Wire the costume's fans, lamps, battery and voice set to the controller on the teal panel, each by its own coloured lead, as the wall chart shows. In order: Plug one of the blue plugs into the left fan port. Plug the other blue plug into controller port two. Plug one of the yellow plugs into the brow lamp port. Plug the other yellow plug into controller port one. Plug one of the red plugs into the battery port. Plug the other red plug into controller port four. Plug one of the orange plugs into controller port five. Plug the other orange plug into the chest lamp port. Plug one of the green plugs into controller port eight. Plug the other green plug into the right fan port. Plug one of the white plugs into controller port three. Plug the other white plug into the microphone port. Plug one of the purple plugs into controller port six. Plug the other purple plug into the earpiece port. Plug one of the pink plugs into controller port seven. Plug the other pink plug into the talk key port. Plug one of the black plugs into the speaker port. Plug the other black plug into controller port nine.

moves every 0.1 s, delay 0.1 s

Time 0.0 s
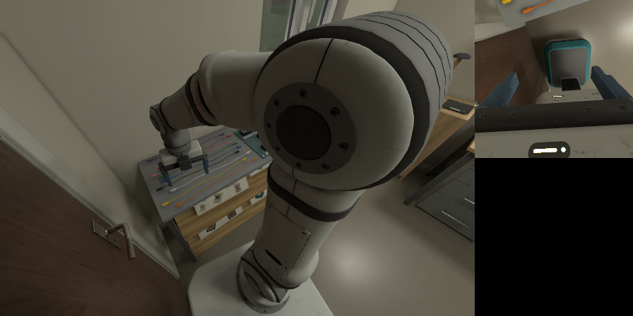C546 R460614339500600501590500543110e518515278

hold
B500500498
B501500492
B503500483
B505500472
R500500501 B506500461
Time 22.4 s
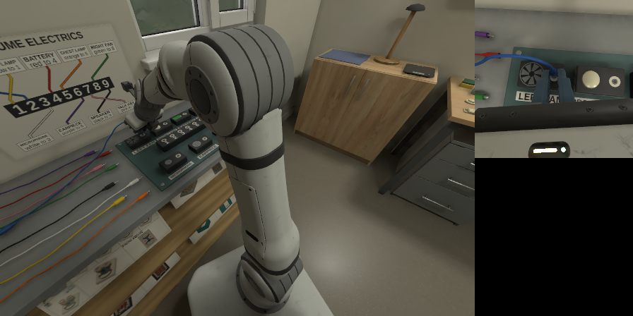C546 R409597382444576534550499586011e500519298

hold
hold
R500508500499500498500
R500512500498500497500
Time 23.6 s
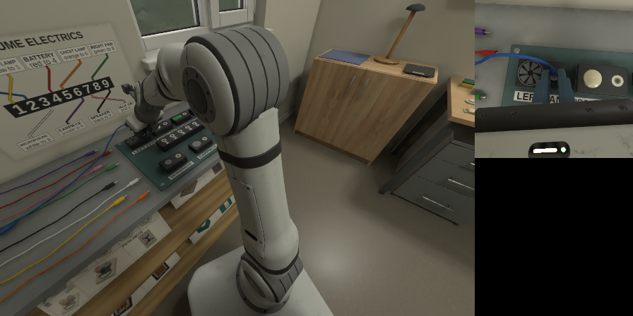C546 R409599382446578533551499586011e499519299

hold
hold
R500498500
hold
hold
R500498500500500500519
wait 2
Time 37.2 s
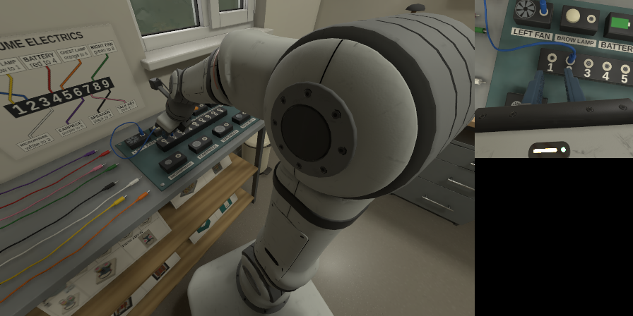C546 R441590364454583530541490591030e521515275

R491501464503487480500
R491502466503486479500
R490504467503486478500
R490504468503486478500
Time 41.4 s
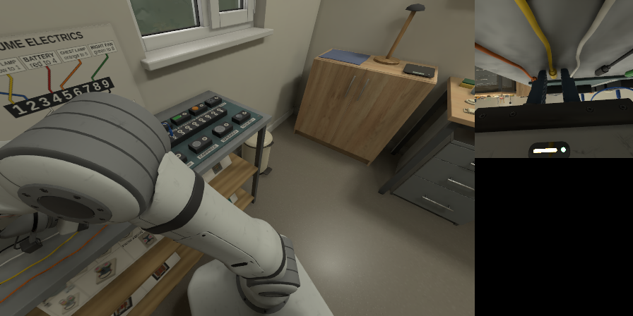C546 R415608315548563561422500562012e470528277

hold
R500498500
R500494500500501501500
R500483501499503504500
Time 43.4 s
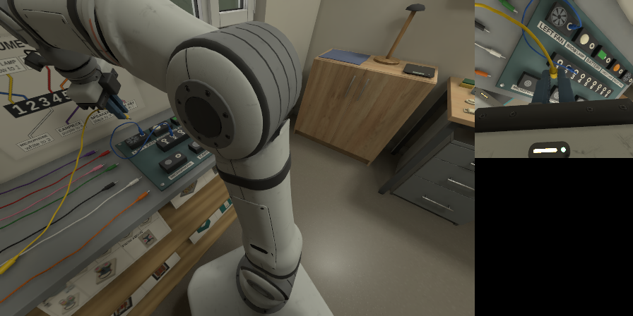C546 R422564361495594534507467594011e501517289

R505501548499514520500
R505503547498514520500
R505505547498514519500
R504510545499514519500
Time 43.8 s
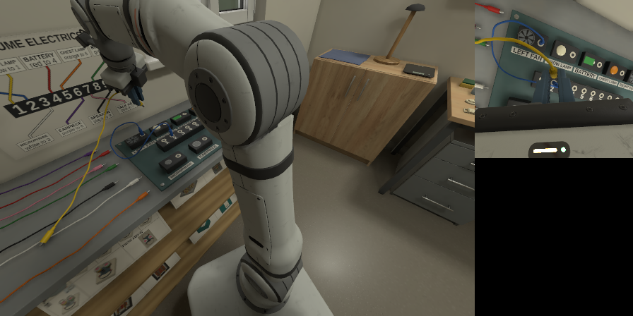C546 R424565381475591534534476591011e502518295

R504518541499514519500
R504527536499513519500
R502537530499513519500
R502544521499512516500
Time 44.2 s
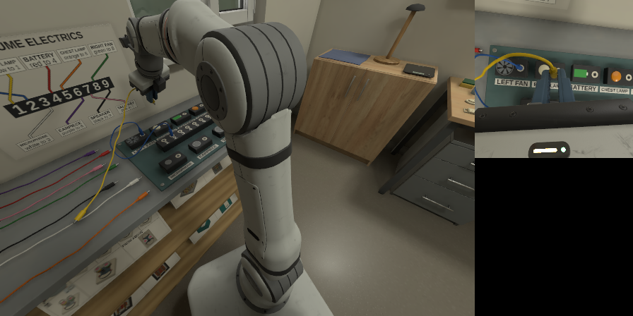C546 R425576397458582539556490582011e504519299

R501548513499509512500
R500545507499506508500
R500535503500503504500
R500522500
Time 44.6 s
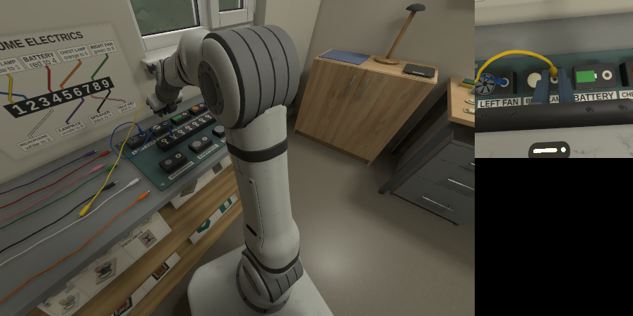C546 R425594401452577542565499576011e503520303

R500513499500500500500
R500508499
R500505499
hold
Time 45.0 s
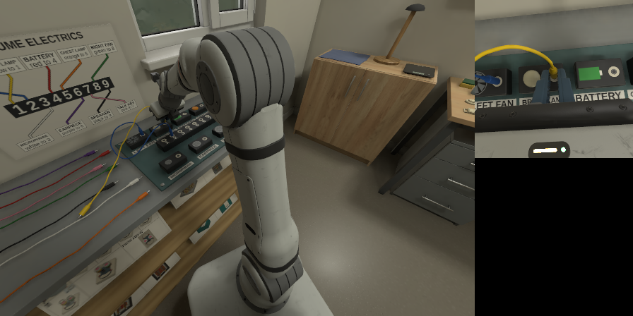C546 R425597401451576543565499576011e502520304

hold
hold
hold
hold
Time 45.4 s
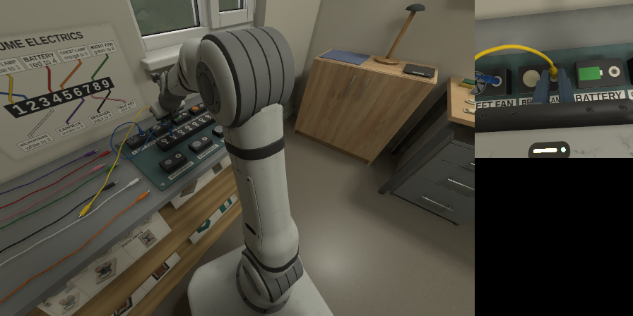C546 R425597401451576543565499576011e502520304

R500508500
R500512500
R500512500498500498500
hold
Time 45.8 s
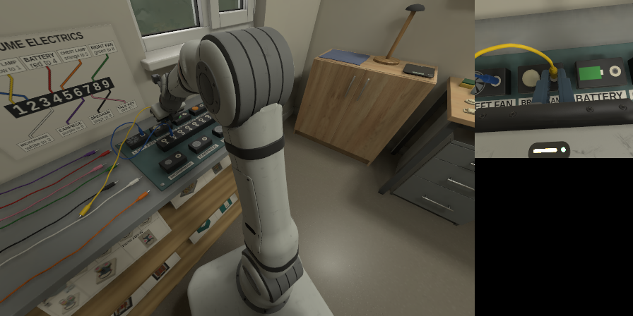C546 R425598401451576543565499576011e502520304

R500506500499500498500
R500500500501500500500
R500499500
hold
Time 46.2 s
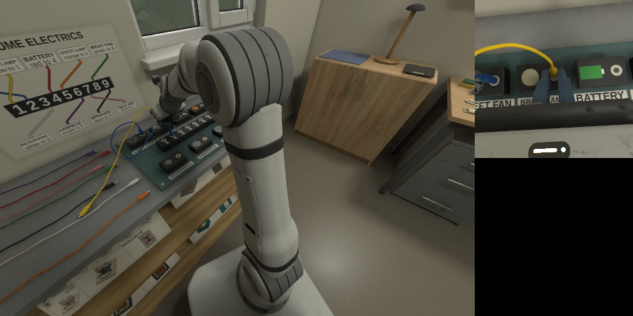C546 R425599401451576543565499576011e502520304

hold
R500503500499500499500
R500506500
R500507500498500498500
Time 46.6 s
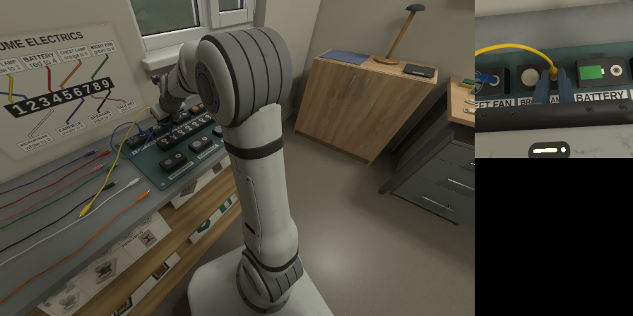C546 R425599401452576543565499576011e501520304

hold
R500503500499500499500
R500500500500500500500
R500500500501500501500
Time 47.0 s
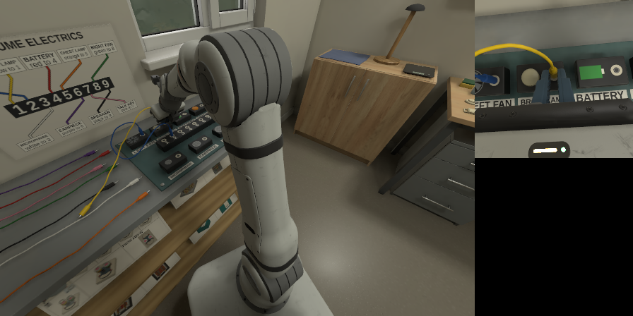C546 R425599401452577542565499576011e502520304

hold
R500499500500500500500
hold
hold
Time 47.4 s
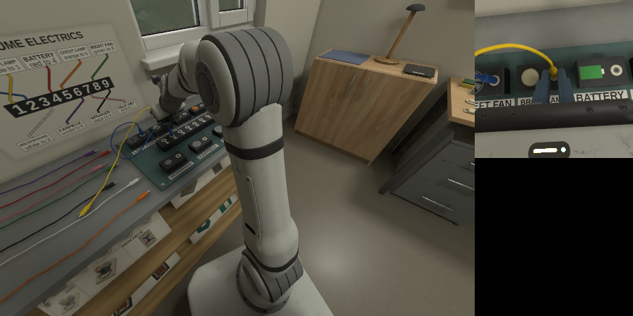C546 R425599401452577543565499576011e502520304

R500499500500500500519
hold
hold
hold
hold
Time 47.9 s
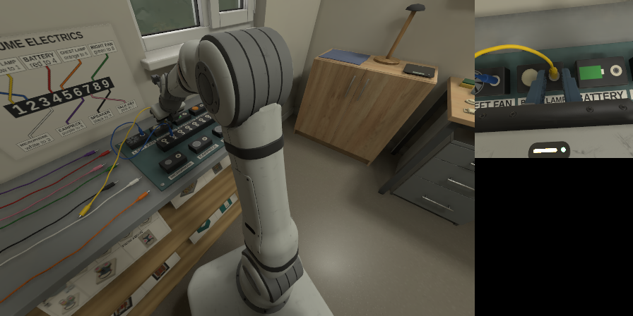C546 R425599401452577542565499576030e502520304

hold
hold
R502497499
R504491497
R507480493499500500500
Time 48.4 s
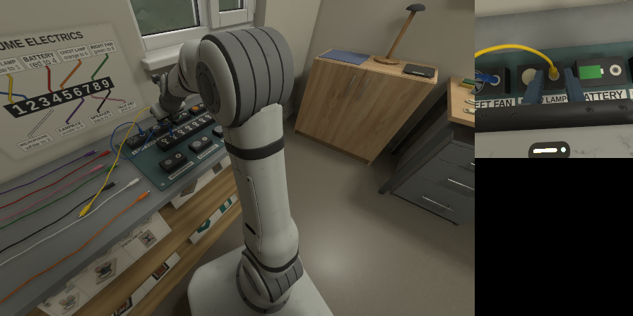C546 R426597400452577543565499576030e503520303

R509469489498501499500
R506458485494503497500
R500453481490504495500
R493455475485506493500
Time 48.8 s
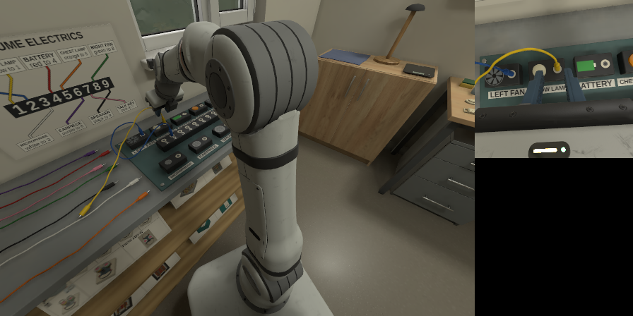C546 R428581394456582538568502574030e506518297

R488460468482508491500
R483472460480509490500
R481482454479510490500
R479491450478509490500
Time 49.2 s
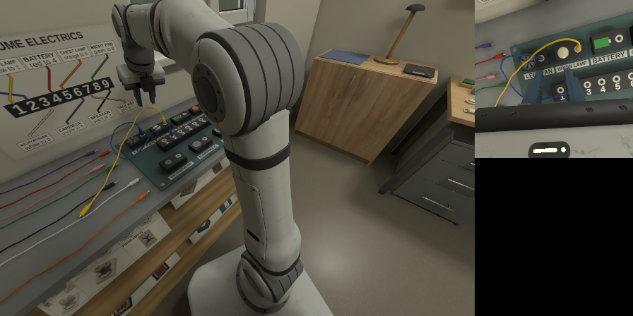C546 R422568378472594518578511562030e501519298

R478496448478509490500
R478499447478509490500
R478500447478509490500
R478501448478509490500
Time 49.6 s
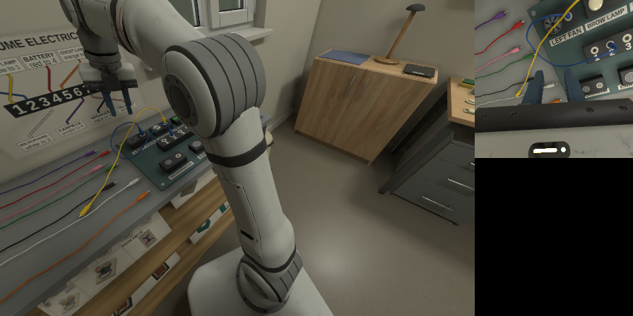C546 R414567357486599492587516546030e491522302

R477502448478509490500
R478506449478509490500
R479513451478509491500
R481523455478510491500
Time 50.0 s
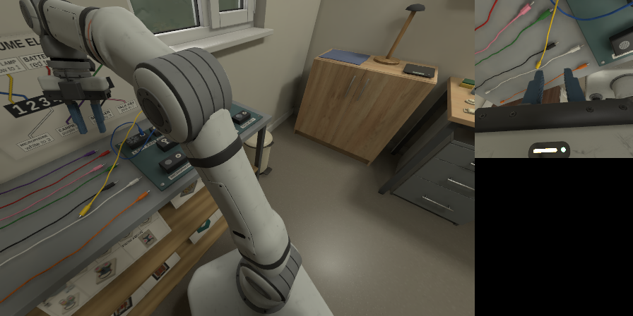C546 R405569336497593463595515529030e482526304

R483530460479510490500
R485539467478509490500
R488545474478509491500
R492547483480509491500
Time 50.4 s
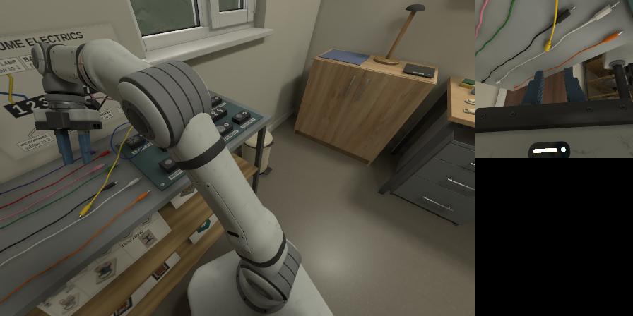C546 R399585321502578437599507512030e474531307

R495544489483508492500
R497533495488506495500
R498521498493503497500
R499509499
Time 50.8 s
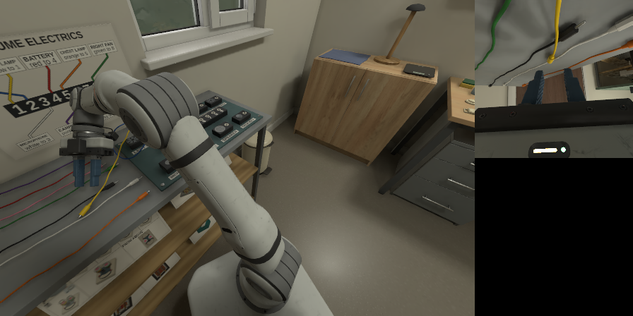C546 R397599318503565424600500503030e469536312

hold
R501500500
hold
R500500499500501500493
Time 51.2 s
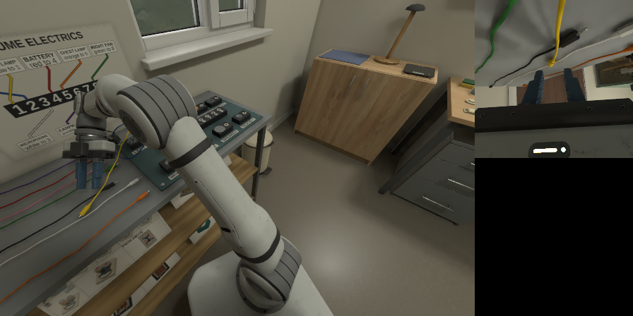C546 R397600318503564423600499503030e469537312

R499501494500505500500
R499502489500509500500
R499503483500513500500
R498504480501516500500
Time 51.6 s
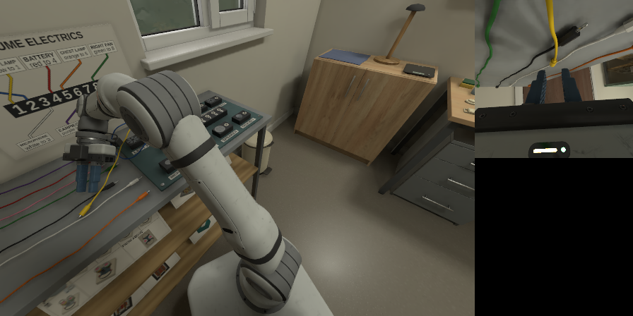C546 R397601314494564423600499491023e472533309

R497509479501513501500
R497513482500508501500
R498513489500504500500
R499510495
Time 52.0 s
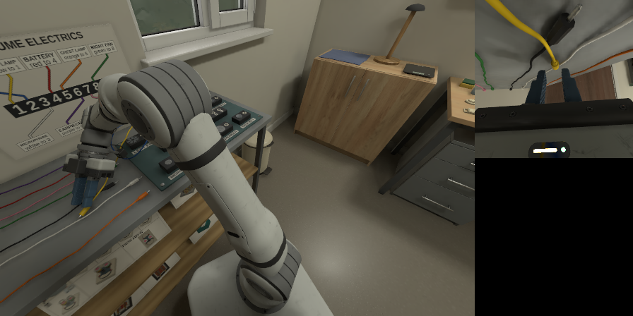C546 R396606307483564425597500478023e476529305

hold
R498502500
R496500501
R495500501
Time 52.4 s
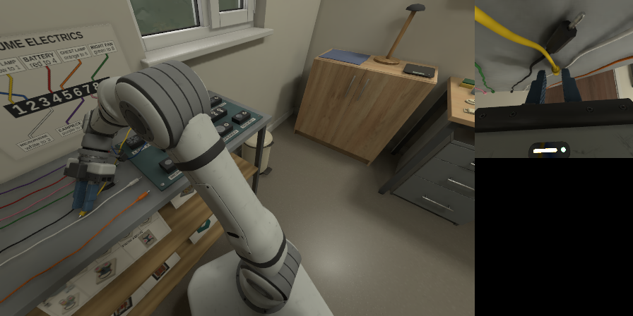C546 R395607307483565426597500477023e475530305

R498501501
R501502500
R502503500
R501504500
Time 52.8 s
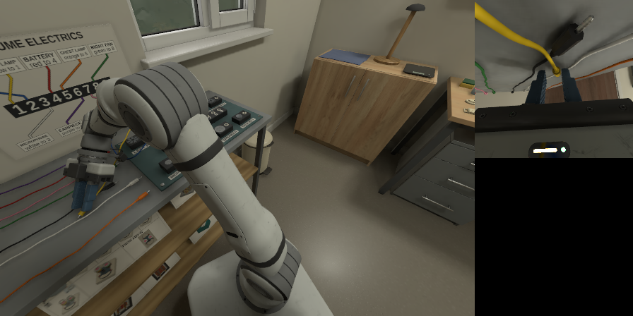C546 R394608307483565426597500478023e475530305

hold
hold
R500501500500500500477
hold
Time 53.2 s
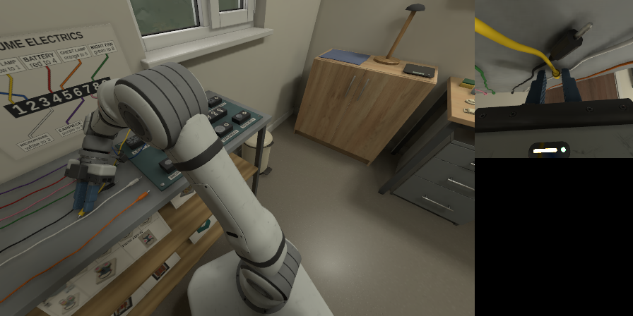C546 R394608307483564425597500478023e475530305

hold
hold
hold
hold
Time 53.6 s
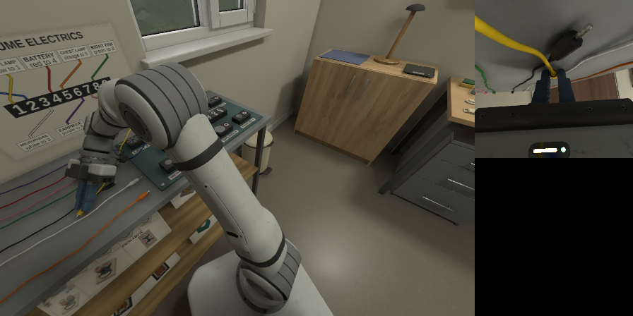C546 R394608307482564425597500477011e475530305

R500500499
R500496499
R500489500502499500500
R502477501505496502500
R504468503510493504500
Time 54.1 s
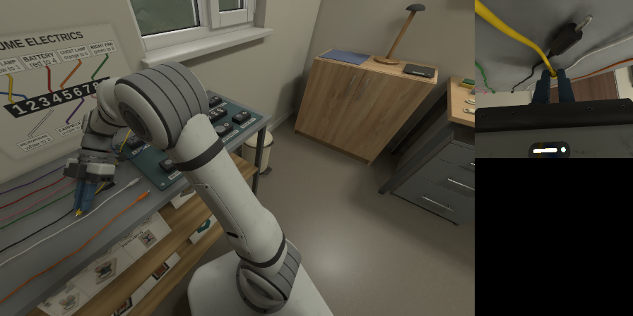C546 R394605307483566427598501479011e477529304

R508463507515490507500
R512463513518488508500
R517467518520487509500
R521472523521487509500
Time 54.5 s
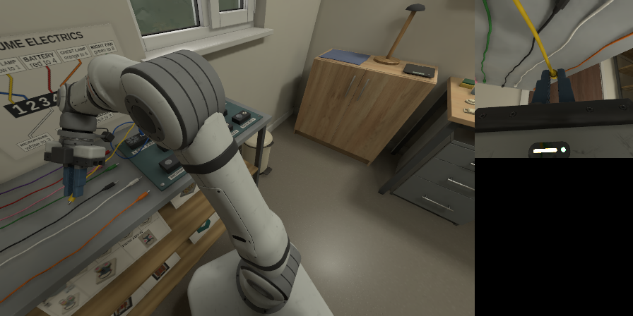C546 R398590311486579441599514495011e485523298

R525478527521487508500
R526484530521486508500
R527490532521486508500
R529494532521487509500
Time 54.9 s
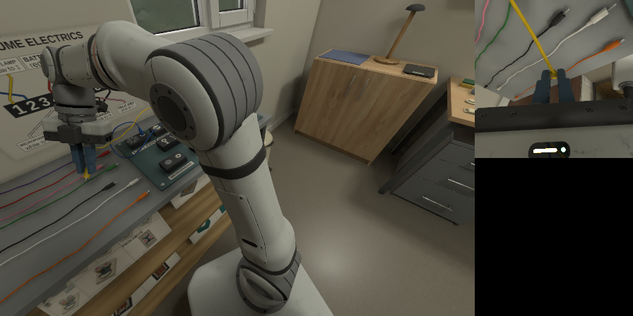C546 R409582323484592464595524521011e497519292

R529498533521487509500
R529500534521487508500
R529501535521487508500
R530502534521487509500
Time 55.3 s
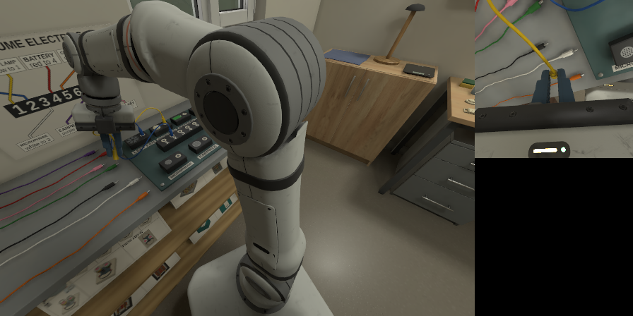C546 R421581337477597489585526546011e509516285

R530503534521487509500
R529504534521487509500
R528507535521487508500
R527511534521487509500
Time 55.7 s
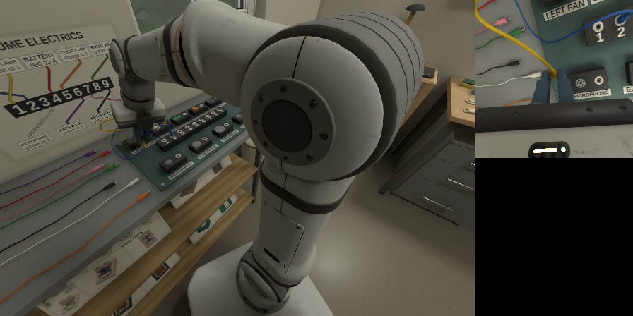C546 R433582352464592512570519569011e519515277

R523516532521487509500
R518519529520488508500
R504520527516491506500
R490517524511494505500
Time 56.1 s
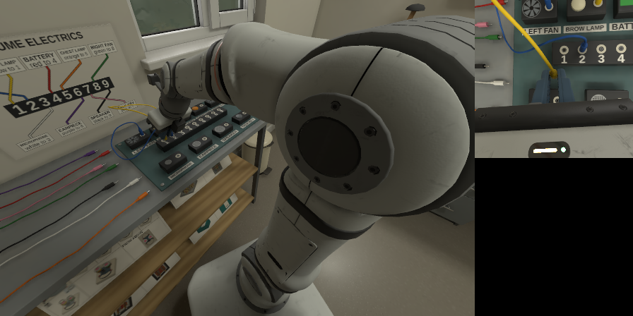C546 R442589365449581529554504584011e521515275

R480511519506497503500
R479506514
R484504509
R492505505
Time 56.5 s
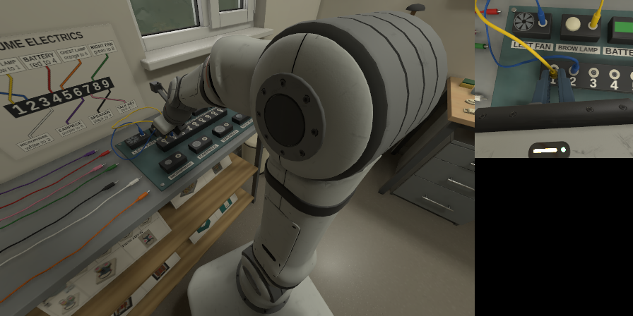C546 R434593372445577533551499586011e516515282

R497505502
R499507500
R500506500
R500505500
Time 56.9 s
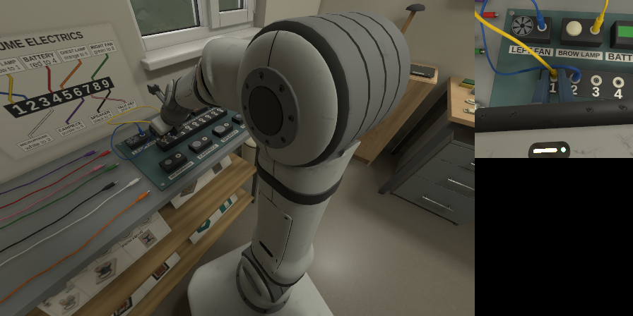C546 R433595373445577533551499586011e515515284

hold
hold
hold
hold
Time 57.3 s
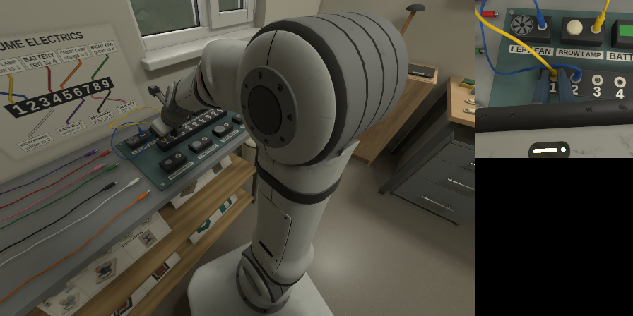C546 R433596373445577533551499586011e515515284

R500507500499500499500
R500511500499500498500
R500511500498500497500
R500510500498500496500
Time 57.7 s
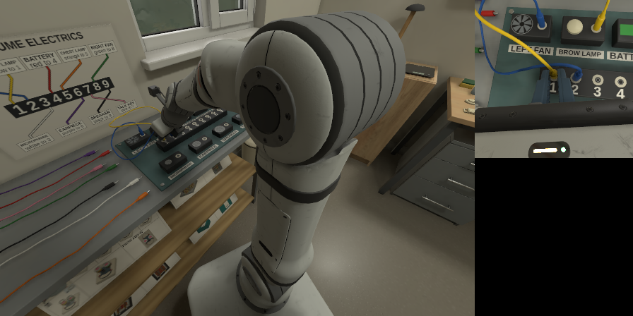C546 R433597373445577533551499586011e514515285

R500504500499500498500
R500499500500500501500
hold
hold
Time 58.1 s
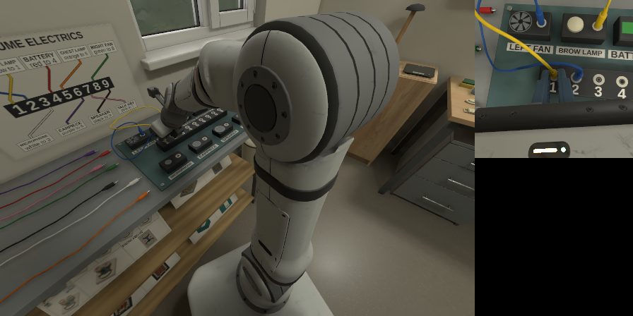C546 R433598373446578532551499586011e514515284

R500498500501500500500
hold
hold
R500499500500500501519
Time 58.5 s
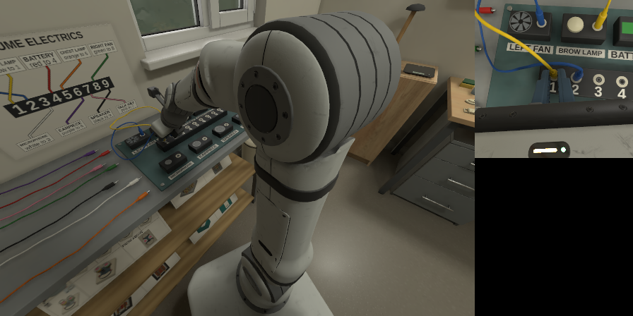C546 R433598373446578533551499586011e514515284

hold
hold
hold
R501499500
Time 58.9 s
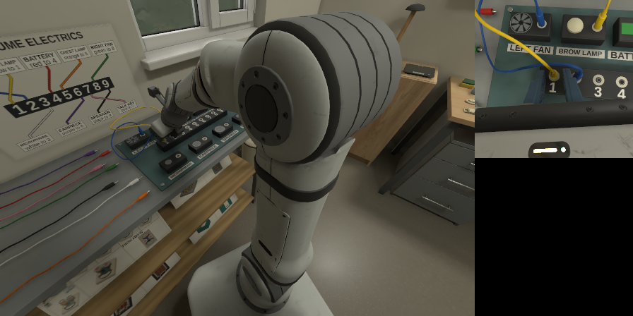C546 R433597373446577533551499586030e514515284

R502496499
R504492497
R507481495500499499500
R509470493500498497500
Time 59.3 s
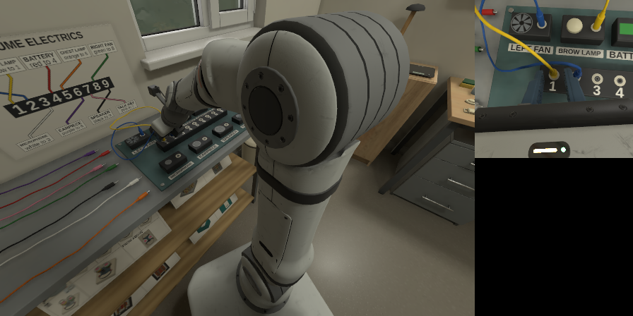C546 R434595372446577533550499586030e516515282

R505462493501496494500
R497459494502494490500
R487462496502490485500
R481468496503488482500
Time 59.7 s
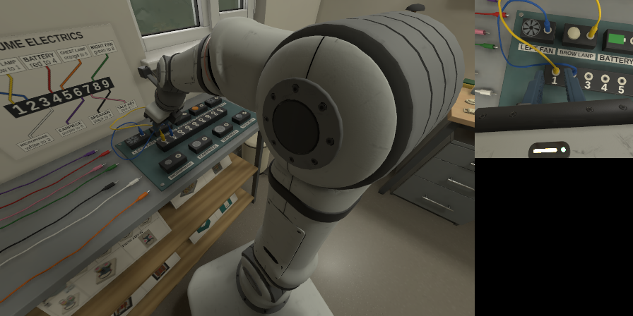C546 R435579369452582531544492590030e518515280

R476476496503487481500
R472481494503487480500
R468488494503487480500
R466493494504487481500
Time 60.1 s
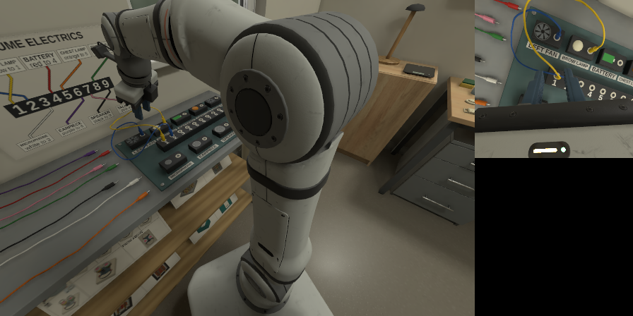C546 R424569367472592527522478595030e506516289

R466496493504487481500
R465498493503487480500
R465499493503487480500
R465500493503487481500
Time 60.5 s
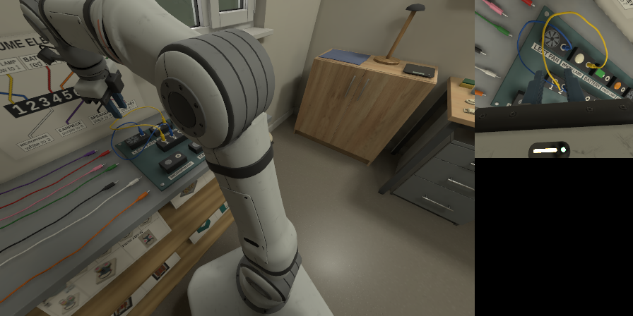C546 R410567364495596529496471596030e487522297

R465500493503487481500
R464501494503487480500
R465505494504487480500
R467509494504486480500
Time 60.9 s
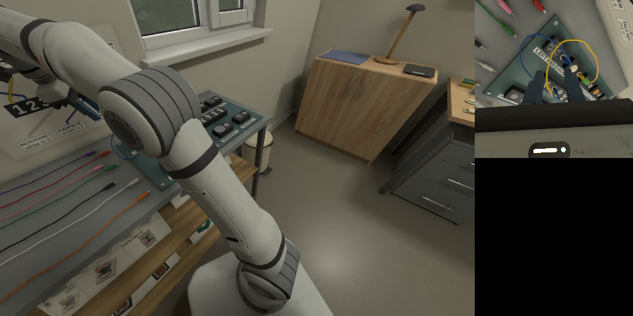C546 R395567361516592534470471591030e464536302

R470515494503486480500
R473521495503487480500
R477527496504487481500
R481530497504487481500
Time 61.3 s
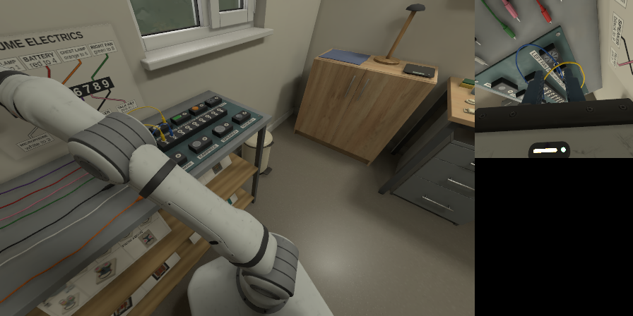C546 R383574359534583544446480581030e444555303

R485532498503487480500
R487536499503488481500
R491538500503490484500
R495538499502492488500
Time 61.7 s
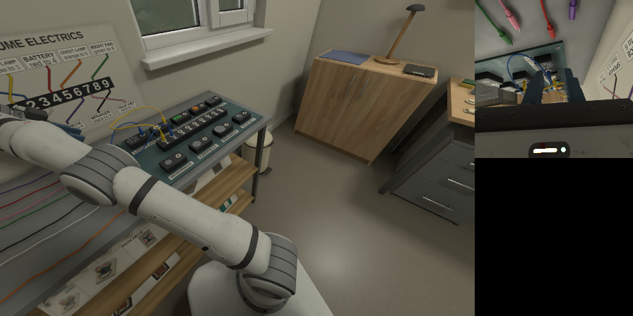C546 R376588358547569555428494569030e436565300

R497531499501495493500
R499519499501497497500
R500509500
R500503500
